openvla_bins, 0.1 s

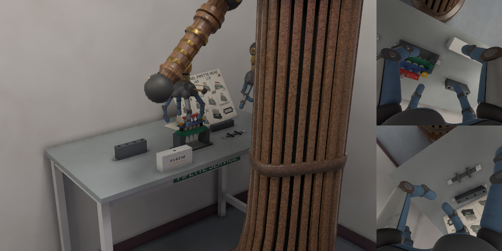R 356 -121 2419, 1 93 36, -80 -21 57, 26, tips 0 -23 163, 146 0 157, 0 23 163, -146 0 158. L -22 -38 2128, 0 94 35, 26 34 -90, 143, tips 0 85 179, 77 0 179, 0 -78 179, -76 0 179. Base. Camera 909, -1 -94 -35

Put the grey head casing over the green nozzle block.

128 128 128 128 128 128 34 128 128 128 128 128 128 128 128 128 128 128 128 123 138 116 129 141 132 164 128 125 128 125 128 128 128 131 128 131 128 128 128 128 128
